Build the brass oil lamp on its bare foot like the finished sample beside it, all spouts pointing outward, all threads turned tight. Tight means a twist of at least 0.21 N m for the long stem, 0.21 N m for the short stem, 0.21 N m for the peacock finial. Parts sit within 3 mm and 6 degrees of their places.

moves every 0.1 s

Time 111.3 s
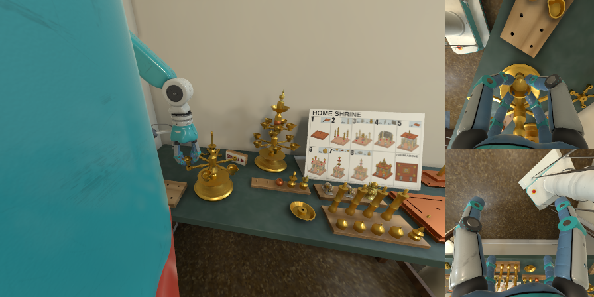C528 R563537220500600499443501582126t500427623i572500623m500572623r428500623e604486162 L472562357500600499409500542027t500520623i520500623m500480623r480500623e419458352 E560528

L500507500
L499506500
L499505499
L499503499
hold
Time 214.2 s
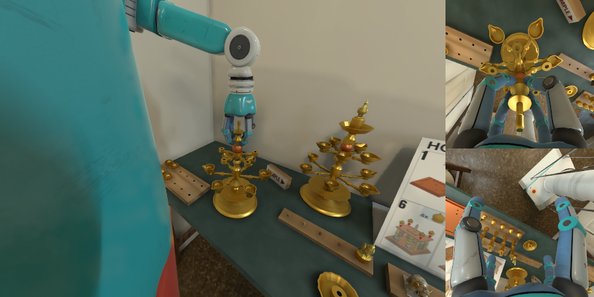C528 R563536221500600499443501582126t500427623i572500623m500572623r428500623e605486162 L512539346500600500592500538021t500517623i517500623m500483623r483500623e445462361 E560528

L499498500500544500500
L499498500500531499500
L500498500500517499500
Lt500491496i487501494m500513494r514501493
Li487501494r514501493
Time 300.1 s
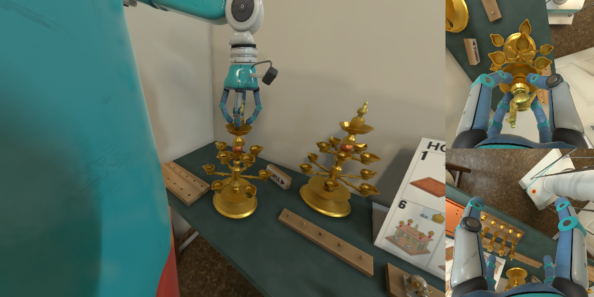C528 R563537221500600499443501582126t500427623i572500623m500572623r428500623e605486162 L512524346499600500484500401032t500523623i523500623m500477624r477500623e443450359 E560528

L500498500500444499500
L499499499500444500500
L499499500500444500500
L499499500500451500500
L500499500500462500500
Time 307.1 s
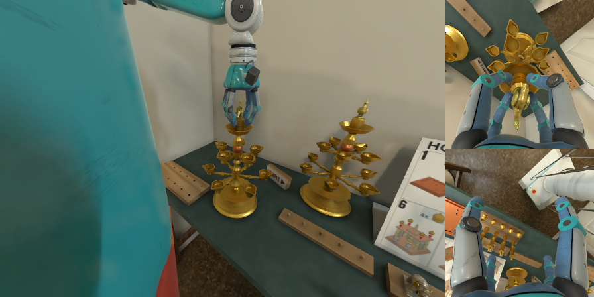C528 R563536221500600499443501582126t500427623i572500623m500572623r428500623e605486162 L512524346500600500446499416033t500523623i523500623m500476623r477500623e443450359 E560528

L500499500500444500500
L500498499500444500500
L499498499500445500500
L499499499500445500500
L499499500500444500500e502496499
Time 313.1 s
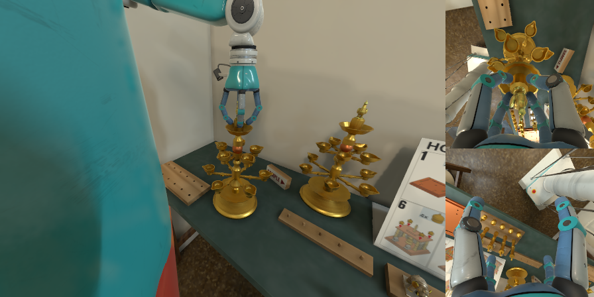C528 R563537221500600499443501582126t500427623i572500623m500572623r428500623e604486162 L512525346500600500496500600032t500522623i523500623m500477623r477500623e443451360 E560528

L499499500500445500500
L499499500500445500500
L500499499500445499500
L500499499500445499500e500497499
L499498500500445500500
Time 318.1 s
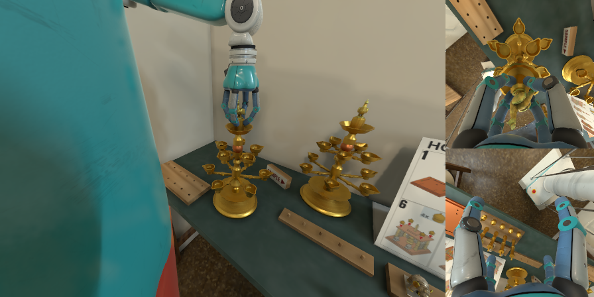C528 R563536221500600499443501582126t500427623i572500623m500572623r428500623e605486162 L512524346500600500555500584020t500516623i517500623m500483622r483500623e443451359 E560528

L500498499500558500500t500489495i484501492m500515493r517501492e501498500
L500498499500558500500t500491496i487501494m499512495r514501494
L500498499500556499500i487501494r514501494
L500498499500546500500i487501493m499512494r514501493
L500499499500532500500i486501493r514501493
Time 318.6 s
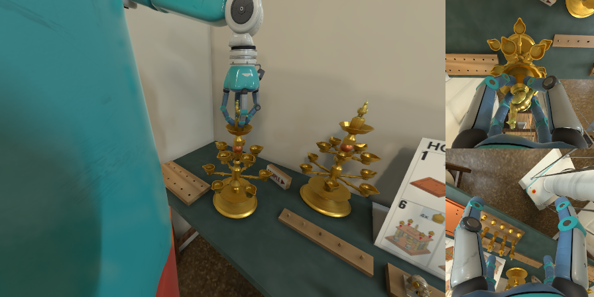C528 R563537221500600499443501582126t500427623i572500623m500572623r428500623e605486162 L512525346500600500600500503021t500517623i517500623m500482623r483500623e443452360 E560528

L500499499500517500500i486501493r514501493
Lt500490495i486501492m499513493r515501492
Lt500489494i484501491m499515492r517501491
Lt500490495i486501493m499513494r515501493
Lt500493497i490501495m500509496r511501495
L500498500500499500500t500498499i496500499m500503499r504500499
L500498500500497500500t500501500i501500500m500499500r499500500
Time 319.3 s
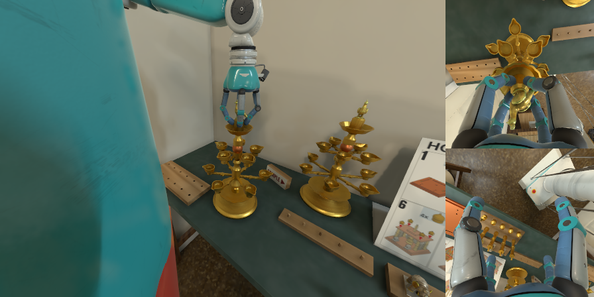C528 R563537221500600499443501582126t500427623i572500623m500572623r428500623e605486162 L512525346500600500600500494022t500517623i517500623m500482622r482500623e443452360 E560528

L500498499500489500500t500502500i502500500m500498500r498500500
L500499499500479500500t500503500i503500500m500497500r497500500
L499499500500464500500t500504500i503500500m500497500r497500500
L499499500500452500500t500503500r497500500
L499499500500447500500e501496499
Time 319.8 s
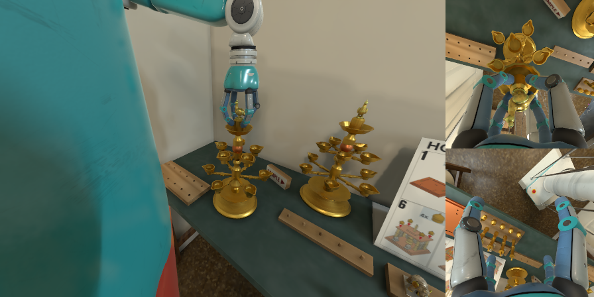C528 R563537221500600499443501582126t500427623i572500623m500572623r428500623e605486162 L512525346500600500589500545030t500521623i521500623m500478623r479500623e443452360 E560528

L499499499500445500500t500501500i501500500
L499498499500445500500t500501500i501500500r499500500
L499499500500445500500t500501500i501500500
L499499500500445500500t500501500i501500500
L500499500500445500500i501500500
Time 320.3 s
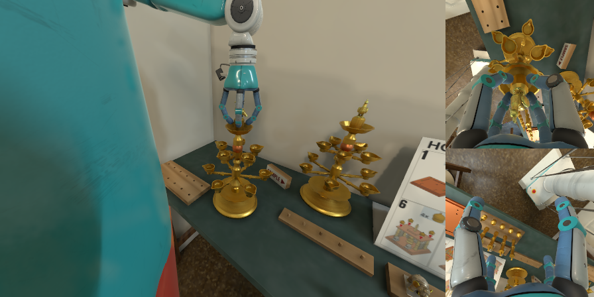C528 R563536221500600499443501582126t500427623i572500623m500572623r428500623e605485162 L512524346500600500507500600032t500523623i522500623m500477623r477500623e443451359 E560528

L500498499500445500500
L499498499500445500500
L499499500500445500500
L499499500500445500500e501498500
L500499500500445500500
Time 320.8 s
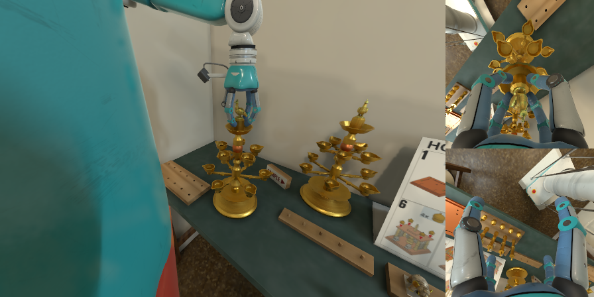C528 R563536221500600499443501582126t500427623i572500623m500572623r428500623e605485162 L512524346500600500423500564032t500523623i523500623m500477623r477500623e443451359 E560528

L500499499500445500500
L499499499500445500500
L499499500500446500500
L499499500500445500500e499497500
L499499499500445500500
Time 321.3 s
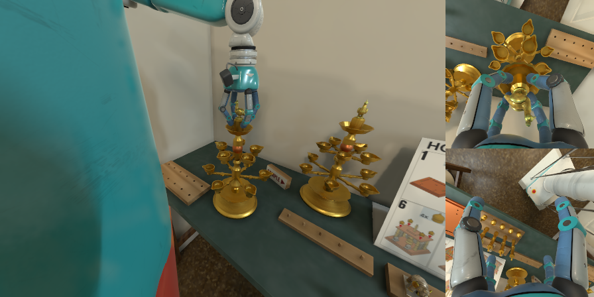C528 R563537221500600499443501582126t500427623i572500623m500572623r428500623e605486162 L512525346500600500410500457032t500523623i523500623m500477623r477500623e443451360 E560528

L499498499500445500500
L499499500500445500500
L500499500500445499500
L500498500500445499500
L499498499500445500500e501497499
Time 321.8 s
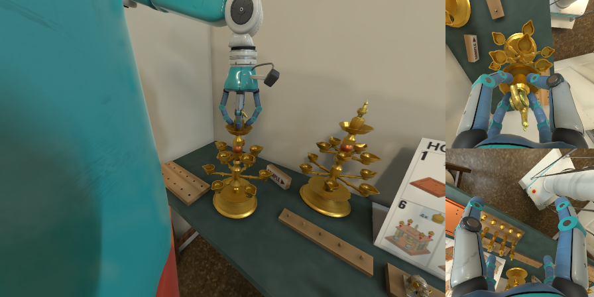C528 R563537221500600499443501582126t500427623i572500623m500572623r428500623e604486162 L512525346500600500492500400032t500523623i523500623m500477623r477500623e443451360 E560528

L499499499500445500500
L500499500500445500500
L499499500500447500500
L499499500500457500500
L499498500500469500500
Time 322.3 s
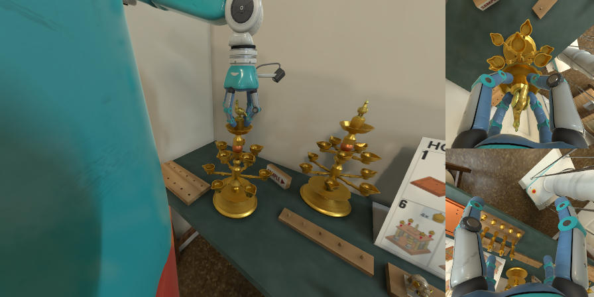C528 R563536221500600499443501582126t500427623i572500623m500572623r428500623e605485162 L512524346500600500577500436032t500523623i523500623m500477623r477500623e443450359 E560528

L500498499500483500500
hold
hold
L499499500
Lt500496500i496500500m500504500r505500500
L499499500500501500500i495500500
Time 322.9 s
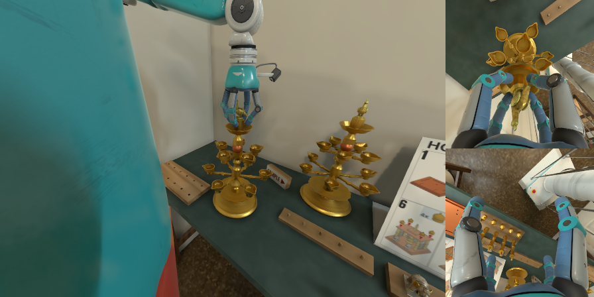C528 R563536221500600499443501582126t500427623i572500623m500572623r428500623e605486162 L512524346500600500586500449031t500522623i523500623m500478623r478500623e443450359 E560528

L499499500500502500500t500495500i495500500m500504500r506500500
L499499500500505500500t500495500i495500500m500505500r506500500
L499498500500509500500t500495500i495500500m500505500r501500499
L499499500500518500500t500497499i495500498m500505498r506500497
L499499500500528500500t500492496i487500493m500512494r514500493
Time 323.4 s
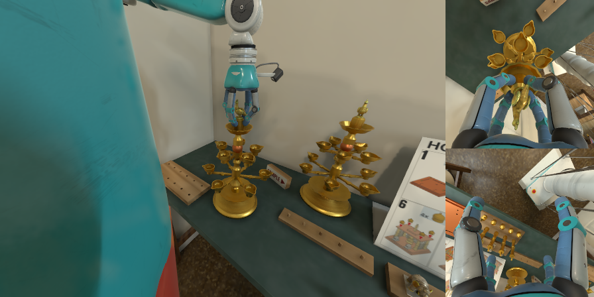C528 R563536221500600499443501582126t500427623i572500623m500572623r428500623e605486162 L512524347500600500576500435023t500518624i518500624m500482624r481500624e443451359 E560528

L499499499500540500500t500490494i485500491m500514492r517500491
L499499499500550500500i486500492m500513493r516500492e500497500
L499498499500555499500t500491495i487500493r515500493
L499498500500557499500m500512494
L499498500500557500500
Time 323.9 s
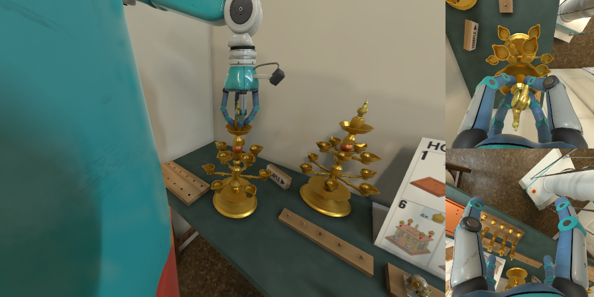C528 R563536221500600499443501582126t500427623i572500623m500572623r428500623e605486162 L512525346500600499494499400021t500517623i517500623m500483622r483500623e443450359 E560528

L499498500500556500500
L499498500500556500500
L499498500501556500500
L499498500501556500500i485500493m500513494r515500493e500499500
L500498500500556500500t500489494i483500491m500515492r517500491
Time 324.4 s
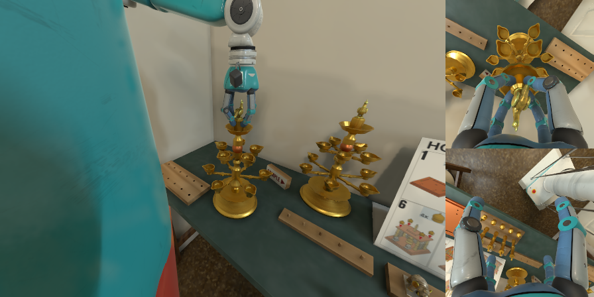C528 R563536221500600499443501582126t500427623i572500623m500572623r428500623e605486162 L512525346500600500410500456021t500517623i517500623m500483622r483500623e443451360 E560528

L500498500500556500500t500488494i482500490m500517491r519500490
L500498500500556500500t500489494i484500491m500515492r517500491
L500498500500557500500t500488494i482500490m500517491r519500490
L500498500500557500500t500489495i484500492m500515493r517500492e499497500
L500498500500557500500t500488494i482500491m500517491r519500491
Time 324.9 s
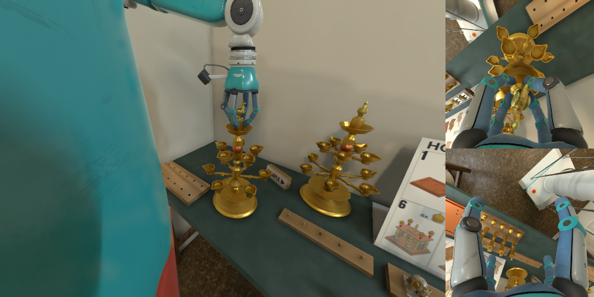C528 R563537221500600499443501582126t500427623i572500623m500572623r428500623e605486162 L512525346500600500418500558021t500517622i517500622m500483622r483500623e443451360 E560528

L500498500500556500500i481501490r519501490
L500498500500556500500t500487493m500518490
L500498500500557500500
L500498500500557500500
L499498500500556500500
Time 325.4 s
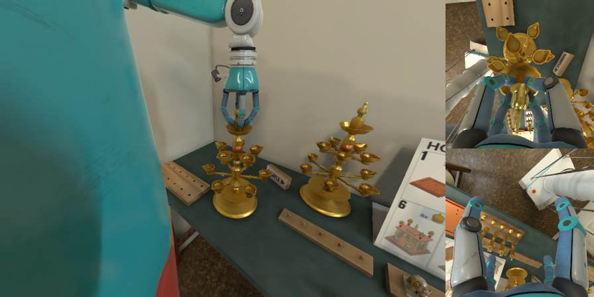C528 R563537221500600499443501582126t500427623i572500623m500572623r428500623e605486162 L512525347500600500510500600021t500517622i517500623m500483622r483500623e443452360 E560528

L499498499500550500500e501496499
L499498499500543500500
L498498499500536500500t500488494i478501488
L497498500500529500500t500490495m500521489r517500491
L498498500500523500500
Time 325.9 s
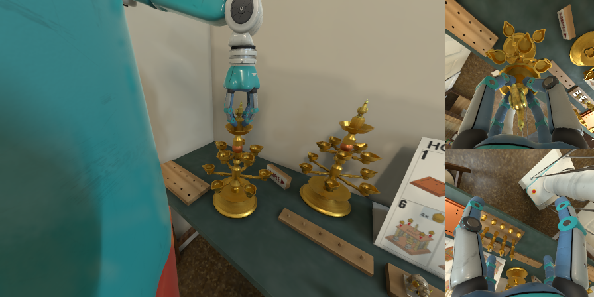C528 R563536221500600499443501582126t500427623i572500623m500572623r428500623e605486162 L512525347500600500574500567020t500516622i517500623m500482622r483500623e443451359 E560528

L499498499500518500500
L499498499500511500500
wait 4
Lt500491496i485500492m501515493r515500493
Lt500497499i495500498m500505498r505500498
Lt500501500i501500500m500499500r499500500
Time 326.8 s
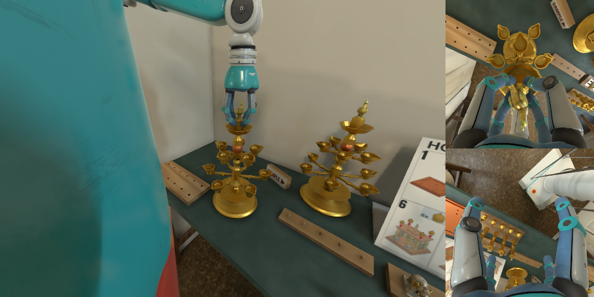C528 R563536221500600499443501582126t500427623i572500623m500572623r428500623e605486162 L512525346500600499584500554021t500517623i517500623m500482623r483500623e443451359 E560528

Lt500502500i502500500m500498500r498500500
Lt500503500i503500500m500497500r497500500
Lt500504500i504500500m500496500r496500500
Lt500512500i512500500m500488500r487500500
Lt500516500i516500500m500485500r484500500
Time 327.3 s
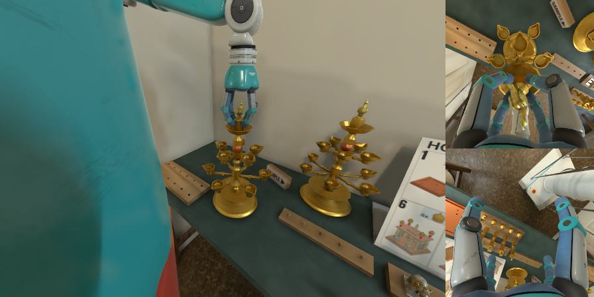C528 R563536221500600499443501582126t500427623i572500623m500572623r428500623e605486162 L512524346500600499585501553033t500523623i523500623m500477623r477500623e443451359 E560528

Lm500487500
hold
Lt500503500
hold
hold
L499496500
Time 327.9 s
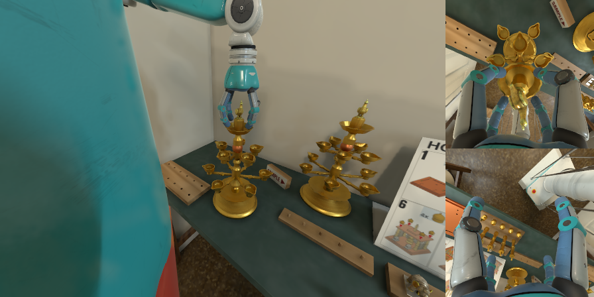C528 R563536221500600499443501582126t500427623i572500623m500572623r428500623e605486162 L512524346500600499585501553059t500537623i536500623m500464623r464500623e443451359 E560528

L500492500
L500483500
L499474500
L499466499
L500461502500498500500
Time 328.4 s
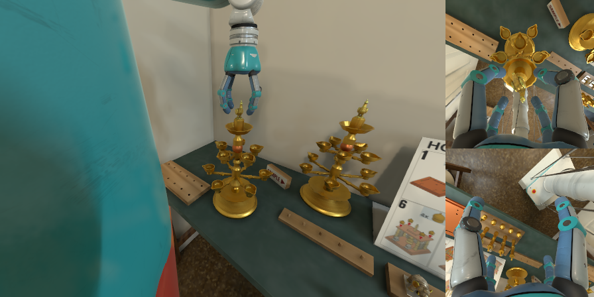C528 R563536221500600499443501582126t500427623i572500623m500572623r428500623e605486162 L512514347500600500585500553059t500537623i537500623m500464623r464500623e441448358 E560528

L503468519500490500500
L506478537500479500500
L504485549500469500500
L500488556500463500500
L494490558500460500500
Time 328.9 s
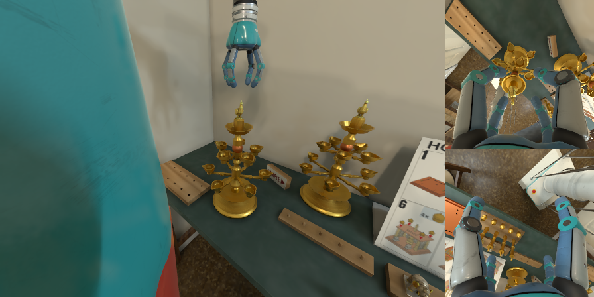C528 R563536221500600499443501582126t500427623i572500623m500572623r428500623e605486162 L514503364500600499560501580059t500537623i537500623m500464623r464500623e442446358 E560528

L488491557501460500500
L483493555501461500500e501499500
L479495551501463500500e501499500
L479497542501468500500e501502501
L480501531500475500500e500503501
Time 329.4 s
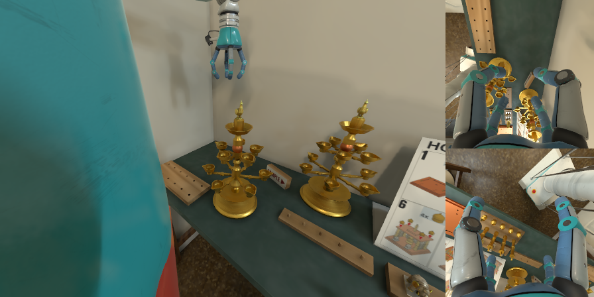C528 R563536221500600499443501582126t500427623i572500623m500572623r428500623e605486162 L506499394500600500490501600060t500537623i537500623m500464623r464500623e442447358 E560528

L486504518500486500500e499501500
L492504509501495500500
L497501503
L499500500
hold
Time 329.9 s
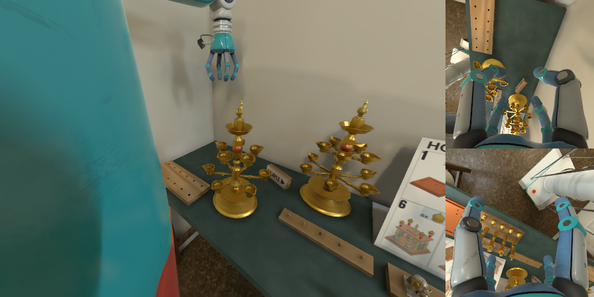C528 R563536221500600499443501582126t500427623i572500623m500572623r428500623e605486162 L501501401500600500472500596060t500537623i537500623m500464623r464500623e442448358 E560528

L499499500500500500500
hold
L500498499
hold
hold
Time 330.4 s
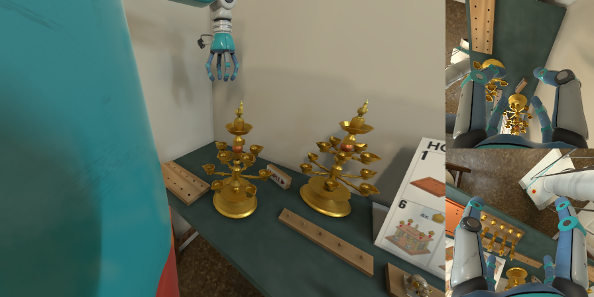C528 R563536221500600499443501582126t500427623i572500623m500572623r428500623e605486162 L501501401500600500472500596060t500537623i537500623m500464623r464500623e442448358 E560528

hold
hold
hold
hold
hold
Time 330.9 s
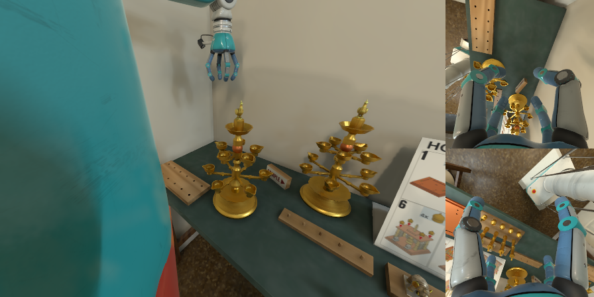C528 R563536221500600499443501582126t500427623i572500623m500572623r428500623e605486162 L501501401500600500472500596060t500537623i537500623m500464623r464500623e442448358 E560528

hold
hold
hold
hold
hold
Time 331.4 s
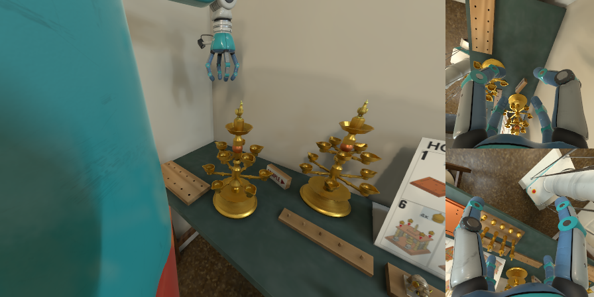C528 R563536221500600499443501582126t500427623i572500623m500572623r428500623e605486162 L501501401500600500472500596060t500537623i537500623m500464623r464500623e442448358 E560528

done
